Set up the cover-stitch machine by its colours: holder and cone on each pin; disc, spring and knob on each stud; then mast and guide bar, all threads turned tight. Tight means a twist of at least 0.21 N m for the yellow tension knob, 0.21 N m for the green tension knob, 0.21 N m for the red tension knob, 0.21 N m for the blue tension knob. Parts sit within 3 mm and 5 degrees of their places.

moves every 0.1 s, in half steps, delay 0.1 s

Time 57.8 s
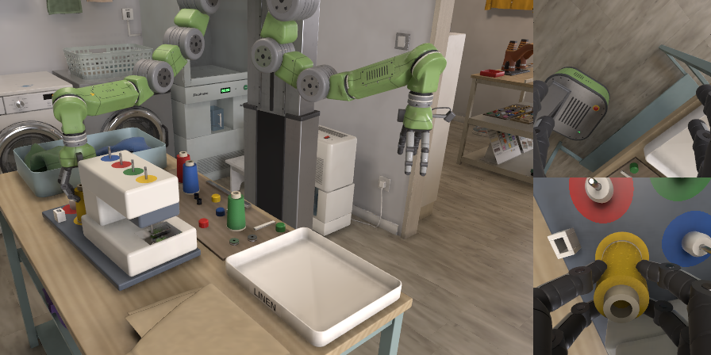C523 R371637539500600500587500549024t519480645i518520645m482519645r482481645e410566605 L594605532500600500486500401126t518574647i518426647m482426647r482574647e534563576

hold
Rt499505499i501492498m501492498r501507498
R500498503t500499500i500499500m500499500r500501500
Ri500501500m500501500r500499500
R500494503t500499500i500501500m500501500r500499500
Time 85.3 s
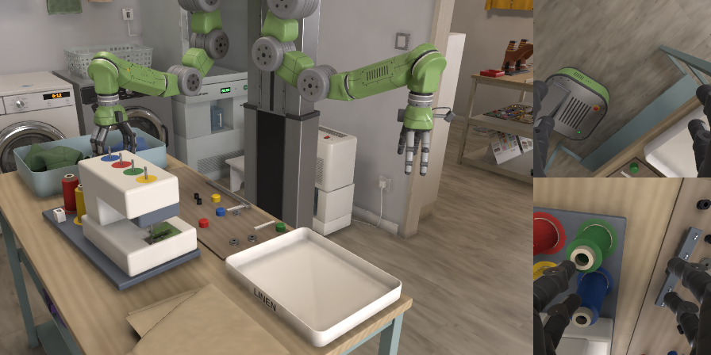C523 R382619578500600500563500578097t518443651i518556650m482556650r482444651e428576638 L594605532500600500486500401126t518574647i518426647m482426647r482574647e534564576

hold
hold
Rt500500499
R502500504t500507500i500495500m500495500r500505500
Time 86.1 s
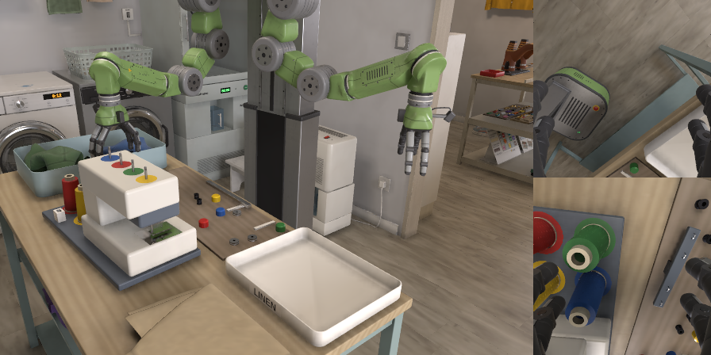C523 R384619579500600500563500578110t518437647i518563647m482563647r482437647e428576639 L594605532500600500486500401126t518574647i518426647m482426647r482574647e534564576

R522506517500496500500t500505500i500488500m500488500r500511500
R524508521500494500500t500505500i500488500m500488500r500511500
R527508524498492499500t500507500i500489497m500488496r500511499
R532510525498488499500t500508500i500488492m500488491r500511494
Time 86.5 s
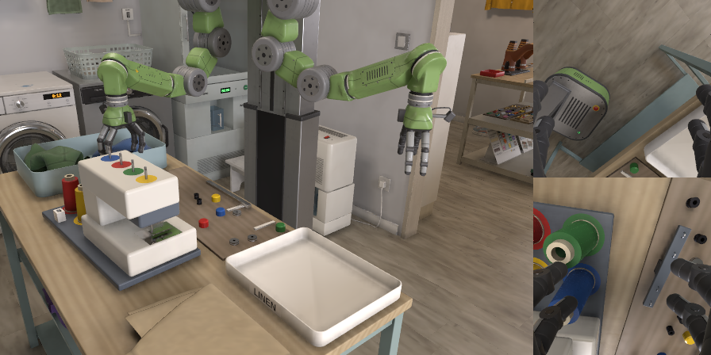C523 R389621583500600500560500580086t518446647i518548647m482547646r482451647e433577644 L594605532500600500486500401126t518574647i518426647m482426647r482574647e534564576

R533512526500484500500t500508500i500487486m500487485r500512489
R536516528500482500500t500508497i500488487m500489488r500513486
R538518527500480500500t500509493i500490492m500490493r500511490
R538520527501478498500t500509490i500497497m500497498r500508495
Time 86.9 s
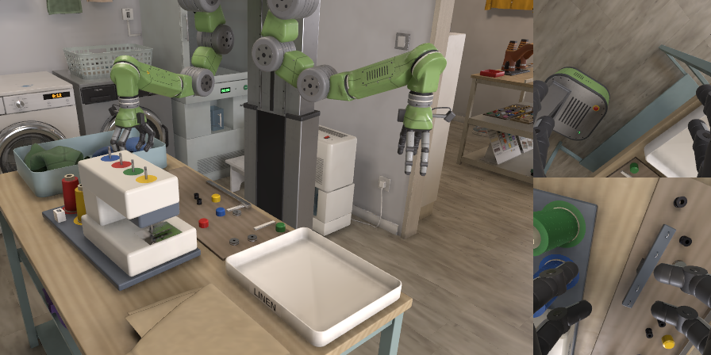C523 R397624588500600500549500587058t518457645i518531632m482531632r482468634e439579652 L594605532500600500486500401126t518574647i518426647m482426647r482574647e534564576

R536522525501478498500t500512487i500497499m500497499r500502498
R534524524500478500500t500511491i500498500m500498500r500503499
R534526524500480500500t500508496i500499500m500499500r500501500
R534526524500480500500t500497505i500496499m500496499r500506499
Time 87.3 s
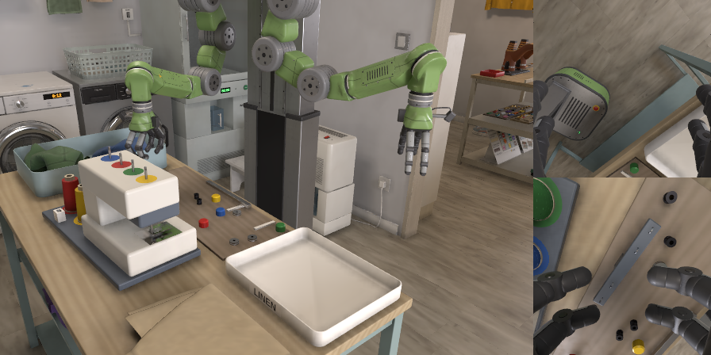C523 R404628593500600500536500593041t518470632i518527631m482527630r482472631e443580658 L594605532500600500486500401126t518574647i518426647m482426647r482574647e534564576

R534526524500478500500t500493503i500499500m500499500r500501500
R534528524500478500500t500500497
R533530523498480499500
R530528521498480499500t500504497
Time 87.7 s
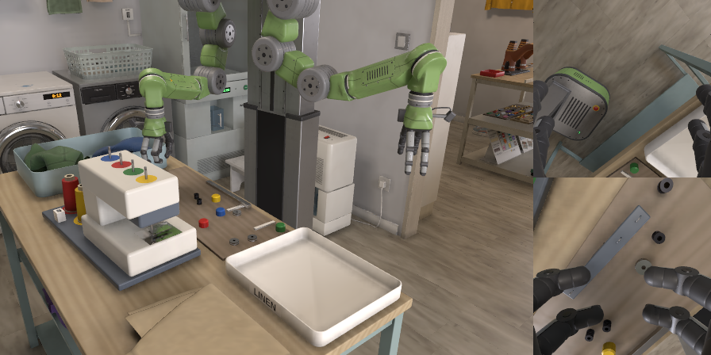C523 R411634598500600500520500598042t518468634i518525630m482525630r482475630e447580666 L594605532500600500486500401126t518574647i518426647m482426647r482574647e534564576

R530530521500482500500t500503499
R526530518500484500500t500503500
R523528516501488498500
R517526511500492500500
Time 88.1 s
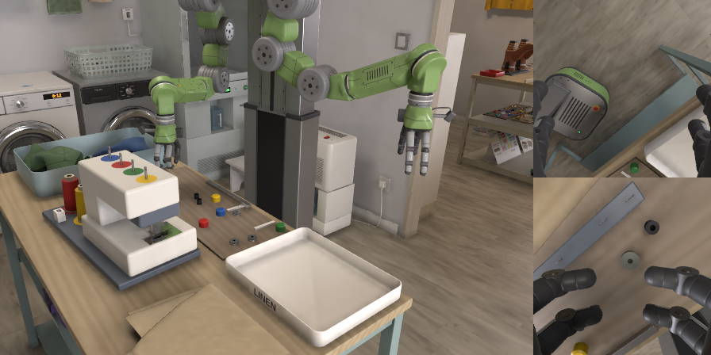C523 R419642603500600500505500600036t518473630i518526631m482525630r482475631e449581674 L594605532500600500486500401126t518574647i518426647m482426647r482574647e534564576

R513526510
R509522507498496499500
R506520505
R502516504
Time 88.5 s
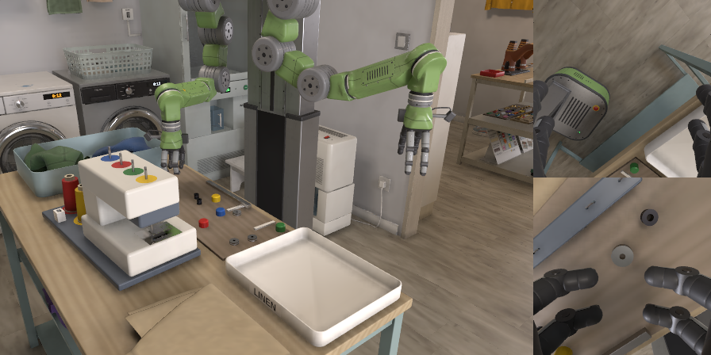C523 R421646604500600500502500600036t518474631i518526631m482525630r482474631e449581676 L594605532500600500486500401126t518574647i518426647m482426647r482574647e534564576

R499512502
R499508502
hold
hold
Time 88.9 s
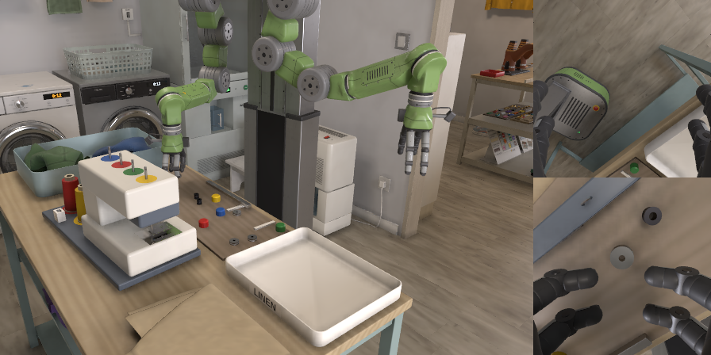C523 R422649605500600500502500600036t518474631i518526631m482525630r482474631e449581676 L594605532500600500486500401126t518574647i518426647m482426647r482574647e534564576

hold
R500514500
R500532500
R499542502
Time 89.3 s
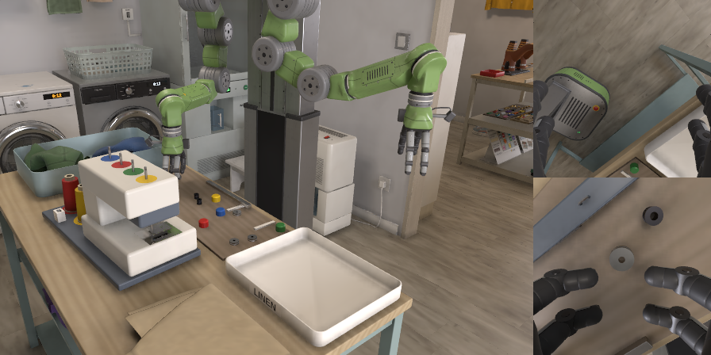C523 R422653605500600500501500600036t518474631i518526631m482525630r482474631e449582676 L594605532500600500486500401126t518574647i518426647m482426647r482574647e534564576

R499540502
R499532502
R500524500
hold
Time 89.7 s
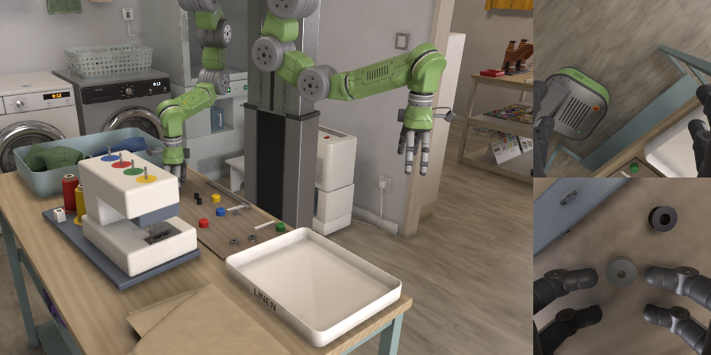C523 R422660605500600500502500600036t518474631i518526631m482525630r482474631e449583675 L594605532500600500486500401126t518574647i518426647m482426647r482574647e534564576

R499502502
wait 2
Rt500505500i500495500m500495500r500505500
Rt500511500i500489500m500489500r500511500
Rt500506500i500494500m500495500r500505500
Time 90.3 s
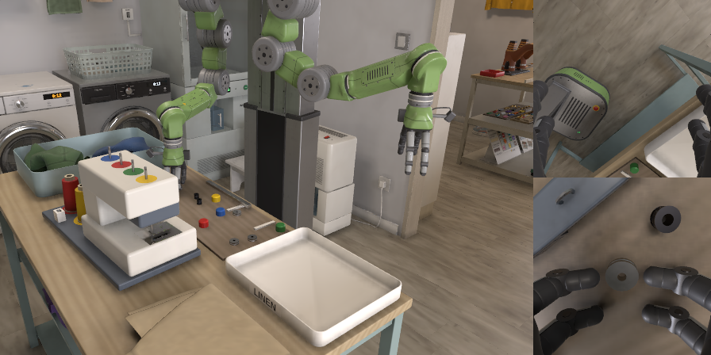C523 R422660605500600500502500600026t518479631i518521630m482521630r482479630e449584675 L594605532500600500486500401126t518574647i518426647m482426647r482574647e534564576

Rt500501499i500496498m500496498r500504498
Rt500502497i500493496m500494496r500506496
Rt500505497i500490495m500491495r500509495
R500492500i500492496
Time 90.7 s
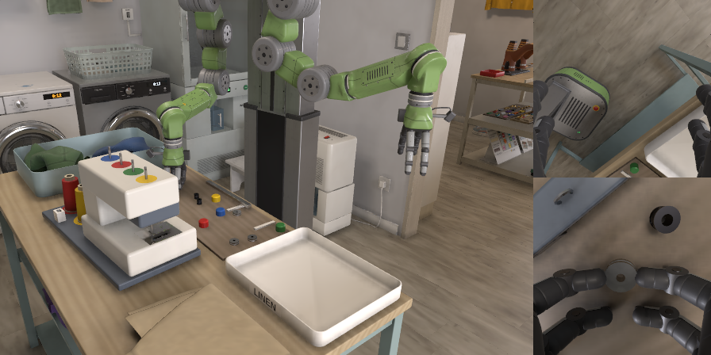C523 R422660605500600500502500600020t518481629i518517629m482513627r482487627e449584675 L594605532500600500486500401126t518574647i518426647m482426647r482574647e534564576

R498476499t500508497i500489496m500493498r500507498
R495454486t500509497
R490430467500502500500t500509497i500488496m500496500r500504500
R485412448500508500500i500487494
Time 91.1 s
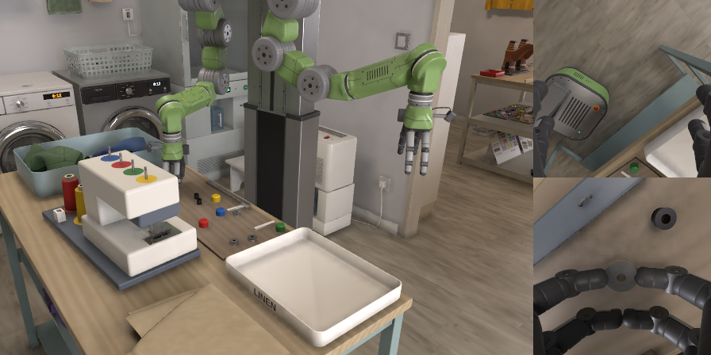C523 R421651601500600500502500600019t518483630i518518630m482507625r482493625e448583673 L594605532500600500486500401126t518574647i518426647m482426647r482574647e534564576

R483400431500516500500i500486494
R480394421501524498500
R478394414501530498500i500487494m500499500r500501500
R478398412500534500500t501507497i500489495m500500501r500500501
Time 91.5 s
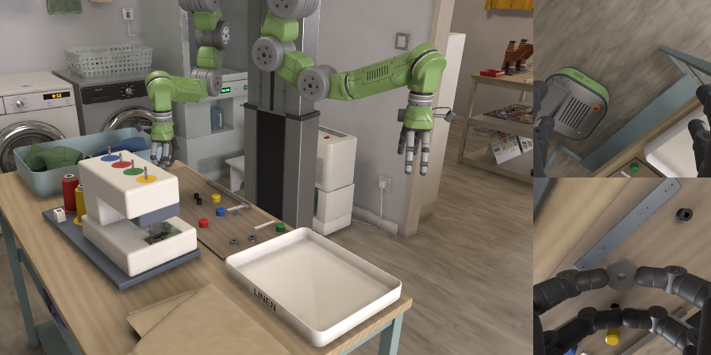C523 R418631587500600500516500599019t518483630i518518631m482507626r482493626e443581661 L594605532500600500486500401126t518574647i518426647m482426647r482574647e534564576

R477404409500534500500t501506497i500490495m500501501r500499501
R475408402501534498500i500491496m500502501r500498501
R473414398501534498500t500505498m500503501r500498501
R473422395500534500500t499504498i500492497r500497501
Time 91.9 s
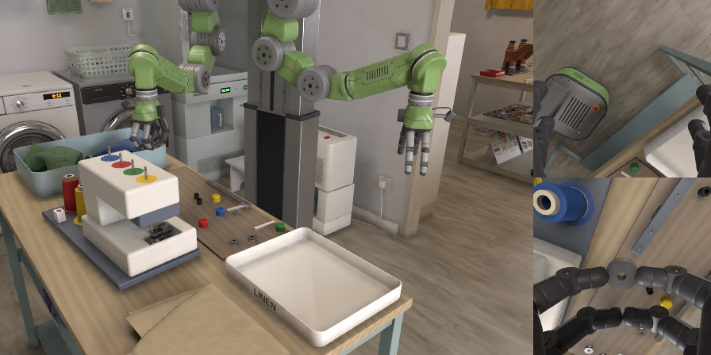C523 R412608562501600501544499590019t519483631i518518631m482509627r482492627e433570632 L594605532500600500486500401126t518574647i518426647m482426647r482574647e534564576

R472430392499534502500
R472434387499532502500r500499500
R470442385497530500500t500506497i500490495m500499499r500502499
R472454389497524500500t500507496i500489494m500497498r500503498
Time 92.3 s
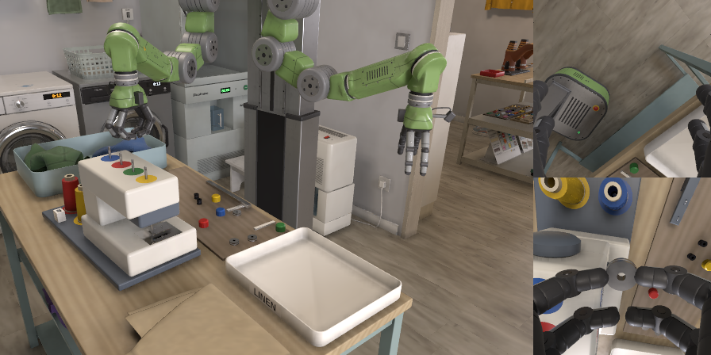C523 R407595540500600501562499578020t518482631i518518631m482510628r482490628e428560613 L594605532500600500486500401126t518574647i518426647m482426647r482574647e534564576

R473470401497514500500t500508496i500488494m500496498r500504498
R481492424497506500500
R488514457
R495522484497502500500r500501500
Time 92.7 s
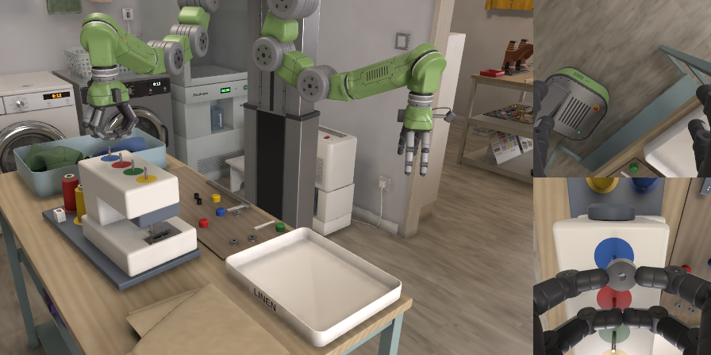C523 R402591520500600501570499572019t518483630i518518631m482507626r482493626e422549591 L594605531500600500486500401126t518574647i518426647m482426647r482574647e534564576

Rt501507497i500489495m500500501r500500501
Rt501506497m500501501
Ri500490495r500499500
Rt500505497i500491496m500502500r500498500
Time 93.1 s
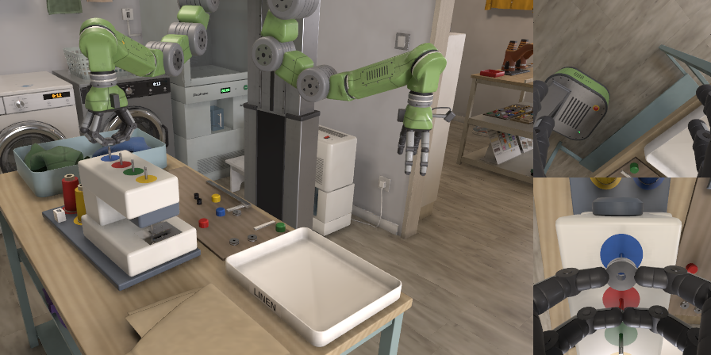C523 R402593519500600500571499571019t519482631i518518631m482508627r482493627e422550590 L594605532500600500486500401126t518574647i518426647m482426647r482574647e534564576

Rt500505498i500492497m500502501r500498501
Rm500502501r500498501e504466511
R499502504t500506497i500491496m500501500r500499500
Rm500499500r500501500
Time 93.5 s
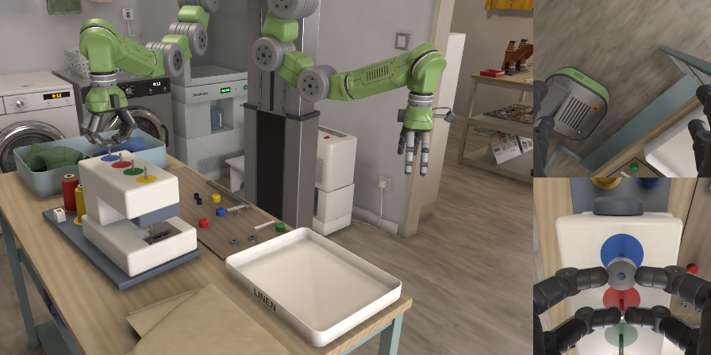C523 R402593519500600500570499571019t519482631i518518631m482510628r482490628e422551591 L594605532500600500486500401126t518574647i518426647m482426647r482574647e534564576

Rr500501499e504464511
Rt500507497i500489495m500498499r500502499
hold
R500500503
R500506503t499506497i500490495
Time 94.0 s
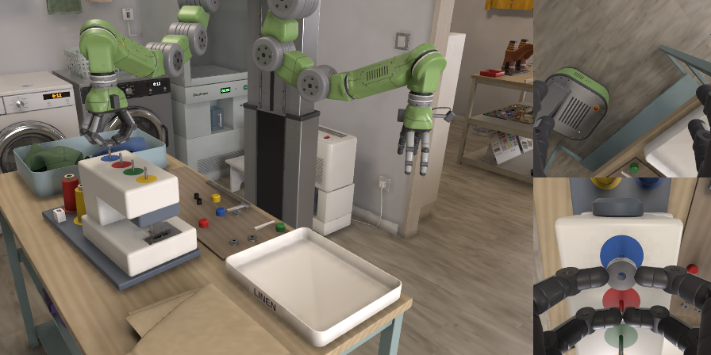C523 R401593519500600500570499571019t519483631i518518631m482508627r482492627e422551591 L594605532500600500486500401126t518574647i518426647m482426647r482574647e534564576

R500512503
R500514503i501491496m500501501r500499501
R500512503t500505498i501491496
R501508506i501491496m500502501r500498501
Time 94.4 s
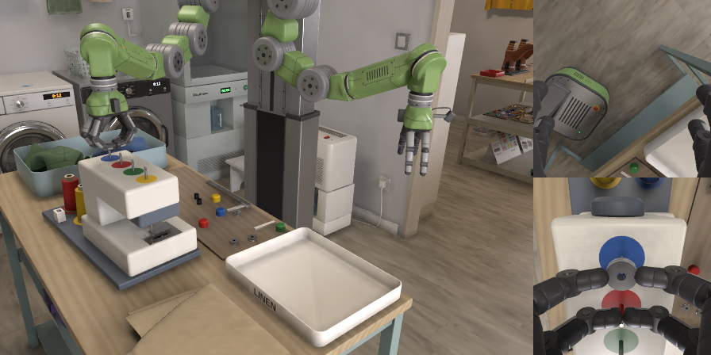C523 R402596519500600500570499571019t518482631i518518631m482508627r482492627e422552591 L594605532500600500486500401126t518574647i518426647m482426647r482574647e534564576

R499502504
Ri501492496
hold
hold
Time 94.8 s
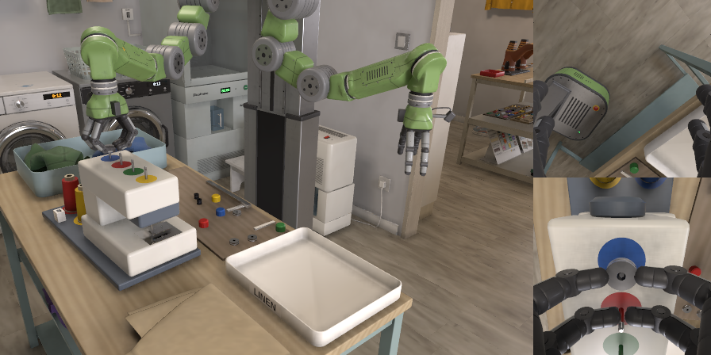C523 R402597519500600500570499571020t518482631i518518631m482510628r482490628e422553591 L594605532500600500486500401126t518574647i518426647m482426647r482574647e534564576

hold
R500496503t500506497i501491496m500499500r500501500
Rr500501499
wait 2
R499514504
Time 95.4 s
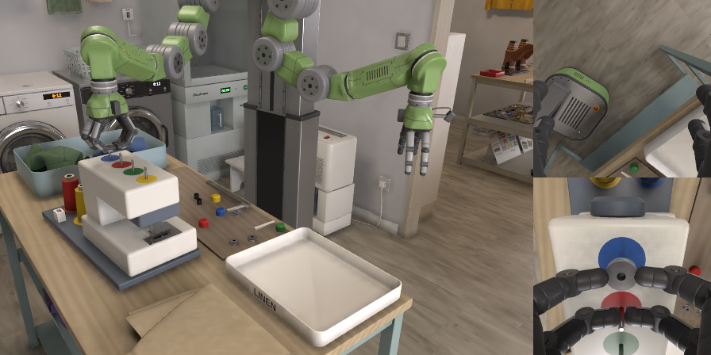C523 R402597519500600500570499571019t518482631i518518631m482509628r482491627e422553591 L594605532500600500486500401126t518574647i518426647m482426647r482574647e534564576

R499530504
R502530504
R500522503
R500512503
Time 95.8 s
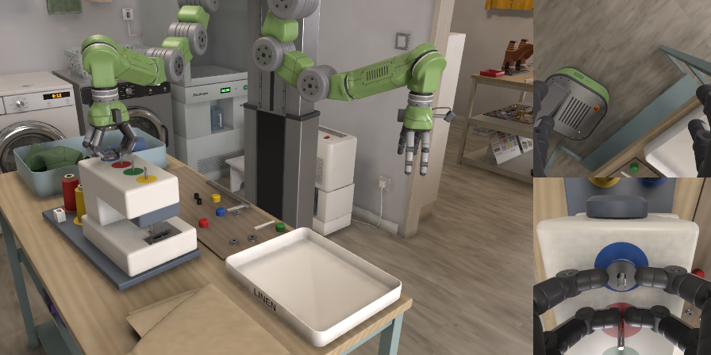C523 R402603519501600501570499571019t518482631i518518631m482509628r482491627e422555592 L594605532500600500486500401126t518574647i518426647m482426647r482574647e534564576

hold
hold
Rt500505498i500492497
Rt500502499i500497499
R499496504t500499500i500501500m500501500r500499500
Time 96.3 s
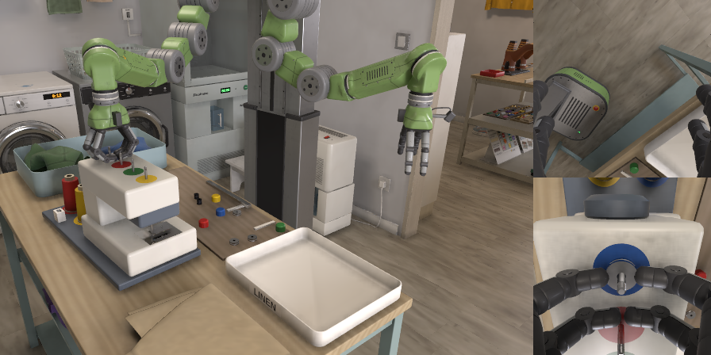C523 R402603519500600500570499571019t518482631i518518631m482509628r482491627e422556592 L594605532500600500486500401126t518574647i518426647m482426647r482574647e534564576

R499494504i500501500m500502500r500498500
Rt500498500i500502500m500503500r500497500
R500492503t500497499i500502499m500503500r500497500
R500478503t500495499i500505499m500508501r500492501
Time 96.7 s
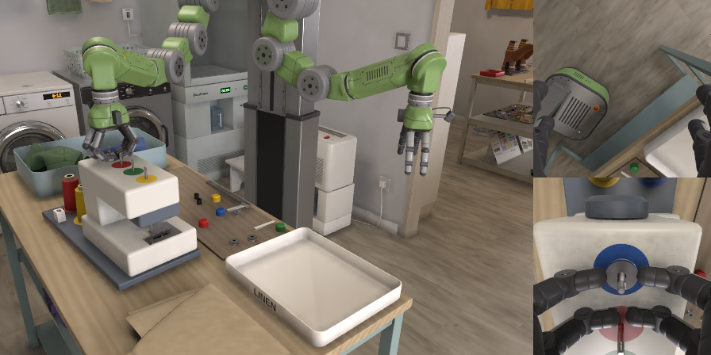C523 R402603519500600500570499571024t518480631i518520631m482511628r482489627e422555592 L594605532500600500486500401126t518574647i518426647m482426647r482574647e534564576

R502462504t500493500i500508500m500513502r500487503
R512448507t500496500i500505500m500512502
R529442515i500502500r500492502
R554460525m500504501
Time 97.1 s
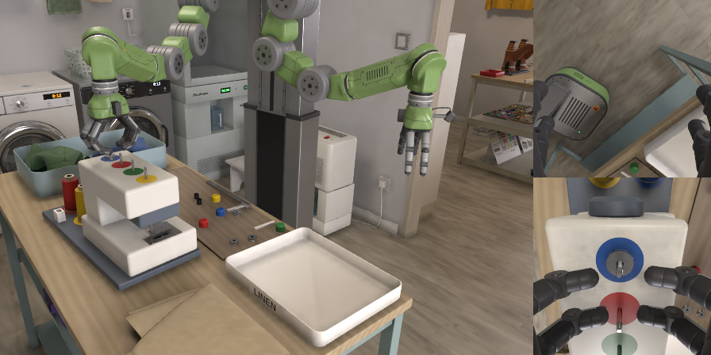C523 R403594520500600500570500571037t518474631i518526631m482523630r482477630e424552592 L594605532500600500486500401126t518574647i518426647m482426647r482574647e534564576

R580490534
R601522543
R610546548500502500500
R612562549500508500500
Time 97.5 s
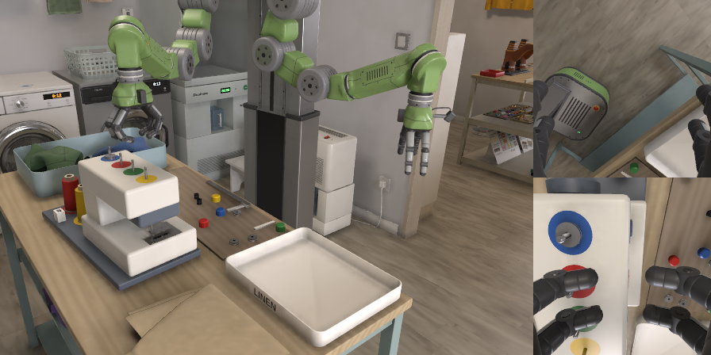C523 R419593526500600500570500571037t518474630i518526631m482526630r482475630e431556598 L594605532500600500486500401126t518574647i518426647m482426647r482574647e534564576

R610570548501514498500
R607576545501516498500
R602578544501516498500
R602580544501518498500
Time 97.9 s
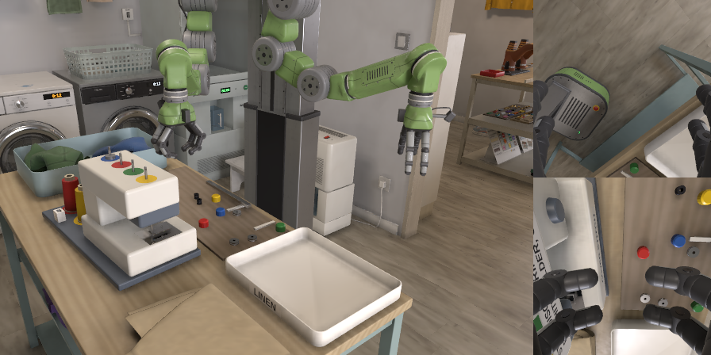C523 R446610537500600499577501563037t518474630i518526631m482526630r482475630e444574612 L594605532500600500486500401126t518574647i518426647m482426647r482574647e534564576

R598582543501518498500
R592588541498516499500
R585596541498516499500
R573598537500512497500
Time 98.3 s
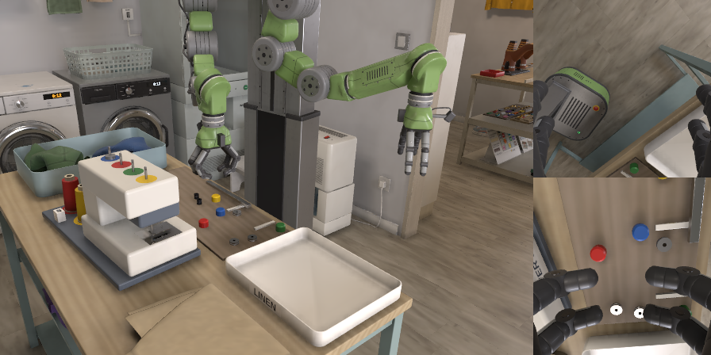C523 R464626545499600500584501554037t518474630i518526631m482526630r482475630e449581619 L594605532500600500486500401126t518574647i518426647m482426647r482574647e534564576

R561594529500508497500
R541574519
R520550510
R506524505
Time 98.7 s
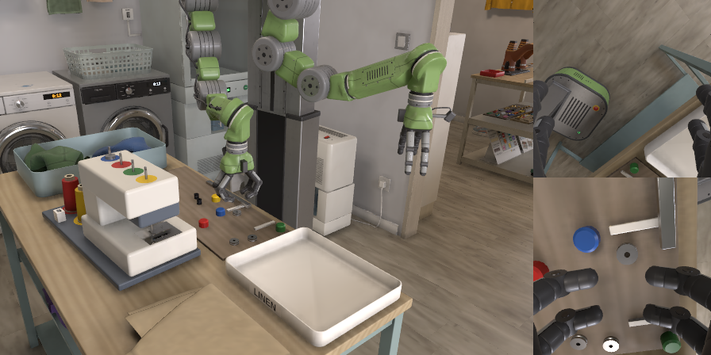C523 R478647552500600500587500549036t518474630i518526631m482526630r482475630e452585624 L594605532500600500486500401126t518574647i518426647m482426647r482574647e534564576

R500506503
hold
hold
hold
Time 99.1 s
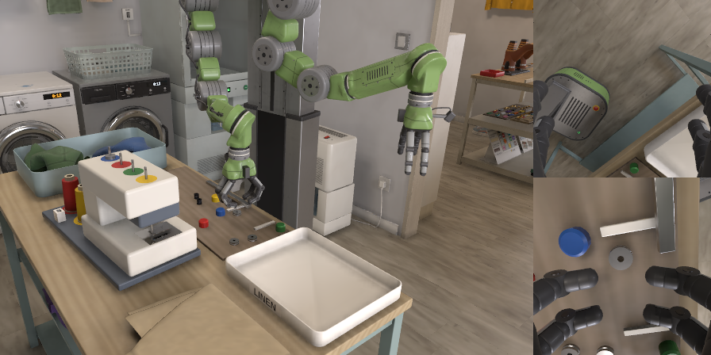C523 R479649552500600500587500549036t518474630i518526631m482526630r482475630e452585625 L594605532500600500486500401126t518574647i518426647m482426647r482574647e534564576

hold
R498500499
hold
hold
hold
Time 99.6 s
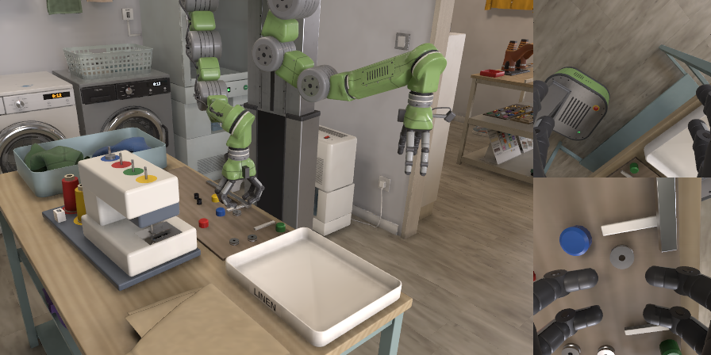C523 R479649552500600500587500549036t518474630i518526631m482526630r482475630e452585624 L594605532500600500486500401126t518574647i518426647m482426647r482574647e534564576

R500514503
R500530503
R499540502
R499542502
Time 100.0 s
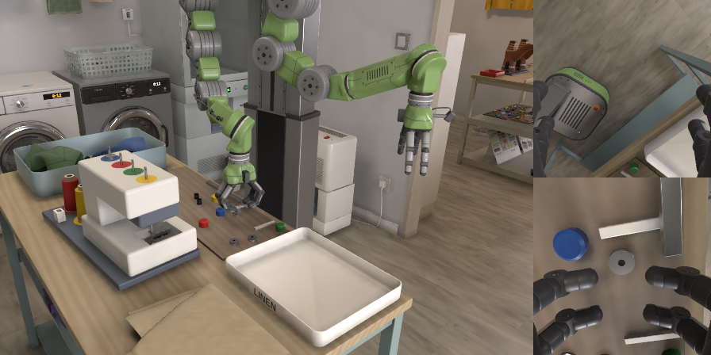C523 R479655552500600500587500549036t518474630i518526631m482526630r482475630e452585624 L594605532500600500486500401126t518574647i518426647m482426647r482574647e534564576

R499532502
R499520502
R500510503
hold
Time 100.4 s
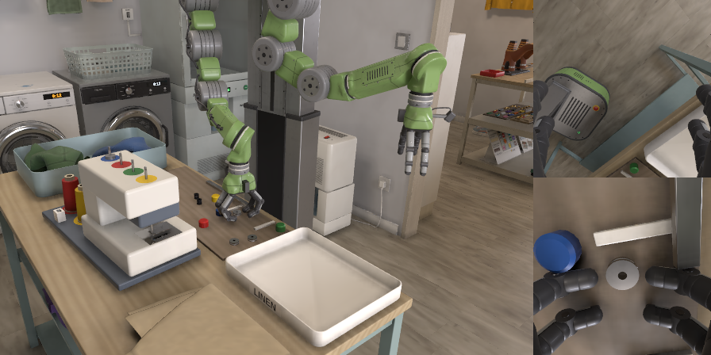C523 R479660551500600500587500549036t518474630i518526630m482526630r482475630e452585623 L594605532500600500486500401126t518574647i518426647m482426647r482574647e534564576

hold
hold
Rt501507500i500495500m500495500r500505500
Rt501512500i500489500m500489500r500511500
Rt500502499i500497499m500498499r500502499
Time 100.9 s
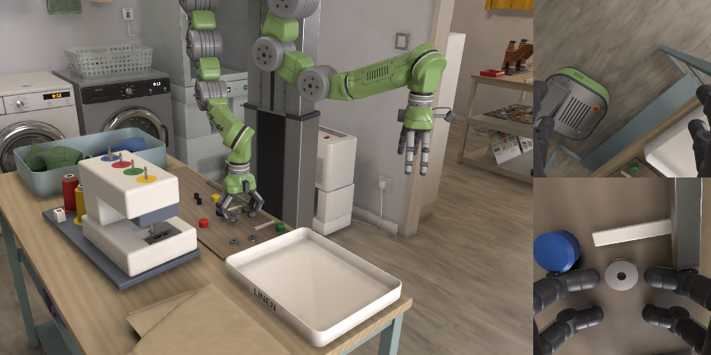C523 R479660552500600500587500549025t519480630i518521630m482521630r482479630e453585623 L594605532500600500486500401126t518574647i518426647m482426647r482574647e534564576

Rt500503498i500494497m500494497r500506497
Rt500505497i500491495m500492495r500508495
Rt500505498i500492497m500492497r500508497
R499490502t500505499i500494498m500496499r500504499
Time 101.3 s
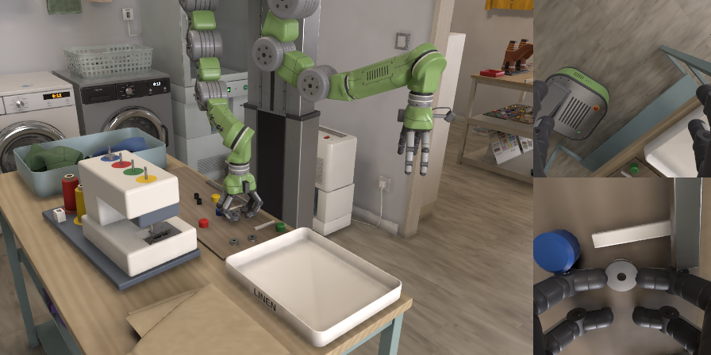C523 R479661552500600500587500549020t519482629i518518629m482513626r482487626e452585623 L594605532500600500486500401126t518574647i518426647m482426647r482574647e534564576

R497476500t500505499i500492498m500498501r500502501
R491454495t500506498i500491497m500498500
R482432491t500507498i500490497m500497500r500503500
R464414485t500508497i500489496m500496499r500504499
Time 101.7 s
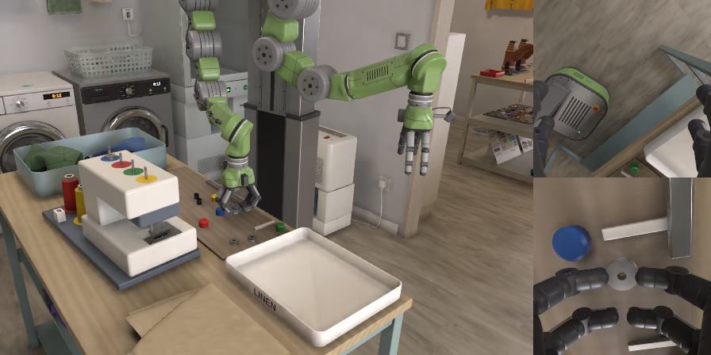C523 R477651551501600500587500549020t519483630i518518630m482510627r482490627e452585624 L594605532500600500486500401126t518574647i518426647m482426647r482574647e534564576

R447400474502496501500t500509496i500487494r500504498
R435396467502492501500i500486493m500496499r500504499
R429396465502492501500r500502499
R425398462502490501500m500498499
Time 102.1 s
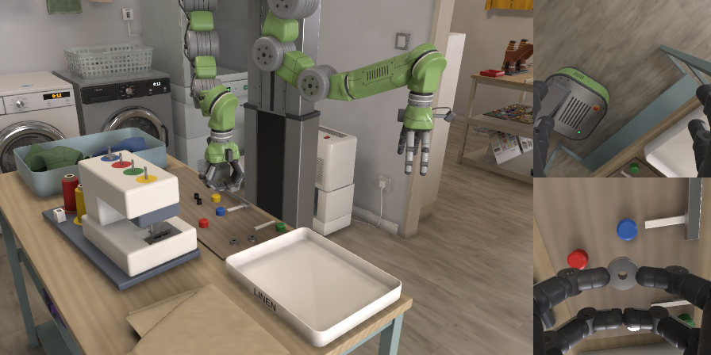C523 R466632545501600500586500552019t519484630i518519630m482507626r482493626e449582620 L594605532500600500486500401126t518574647i518426647m482426647r482574647e534564576

R422402460500488500500t500508496i500487494m500500499r500499500
R419404455500488500500t500507497i500489495m500501501r500499501
R416410452502490501500t500506497i500490495m500502501r500498501
R414416448500490503500i500490496m500503501r500498501
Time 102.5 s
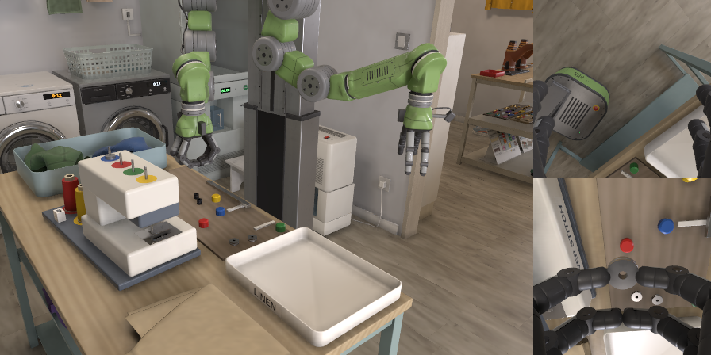C523 R446609533501600500580499559019t519483631i518519631m482508626r482492626e443571607 L594605532500600500486500401126t518574647i518426647m482426647r482574647e534564576

R411422446500488503500t500505497i500491496m500503501r500498501
R408432439499490502500r500498501
R406444435500492500500i500490495m500500501r500499500
R411458436500494500500t500507496i500488494m500498499r500502499
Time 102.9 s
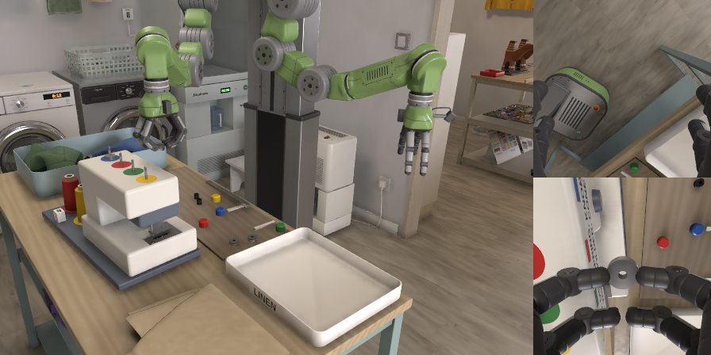C523 R429596521501600500576499565019t519483630i518519631m482510627r482490627e437560596 L594605532500600500486500401126t518574647i518426647m482426647r482574647e534564576

R418472439t500508496i500487493m500496498r500504498
R437490451i500486493
R462508471496500502500
R481514488i500487494
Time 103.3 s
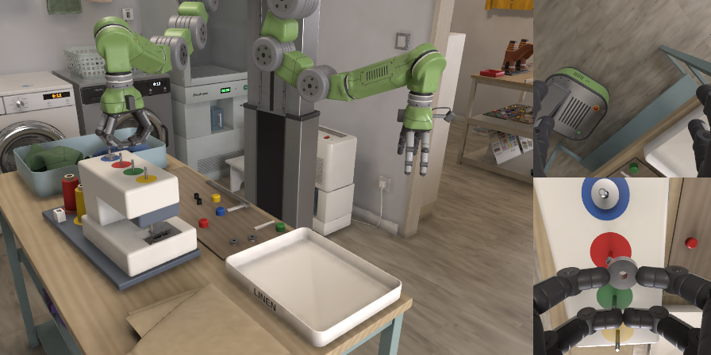C523 R412592508501600501575499566019t519483630i518518630m482507626r482493626e427545582 L593605531500600500486500401126t518574647i518426647m482426647r482574647e534564576

R496508499i500488494m500501500r500499500
Rt499507497i500489495r500499501
Rt499506497m500501501r500498501
Rt500506497i501490495m500501501
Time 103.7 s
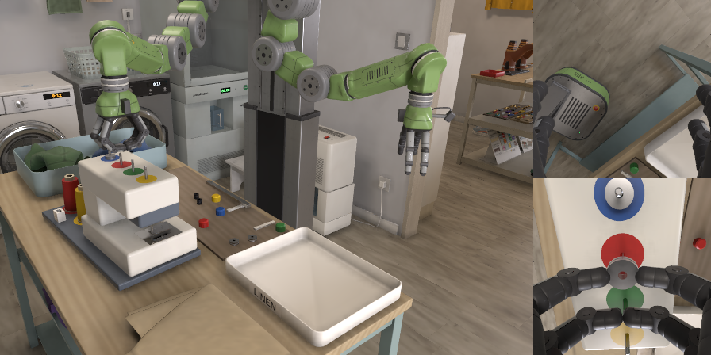C523 R412593508500600500575500566019t518483631i518518631m482508626r482492626e426545582 L594605532500600500486500401126t518574647i518426647m482426647r482574647e534564576

hold
hold
R501500506
hold
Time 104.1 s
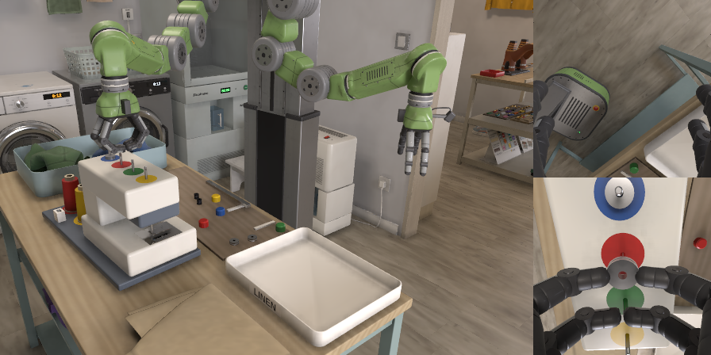C523 R412593508500600500575500566019t519483631i518518631m482509627r482491627e426545582 L594605532500600500486500401126t518574647i518426647m482426647r482574647e534564576

hold
Re501476498
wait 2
R500506503
R499514502
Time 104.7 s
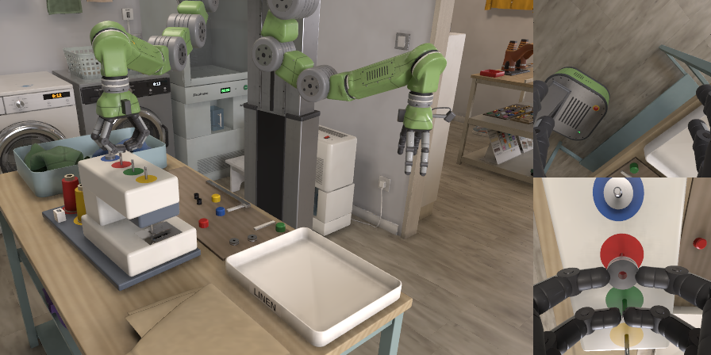C523 R412594508500600500575500566019t519483631i518518631m482509627r482491627e426546582 L594605532500600500486500401126t518574647i518426647m482426647r482574647e534564576

R498516503
R499512504
hold
hold
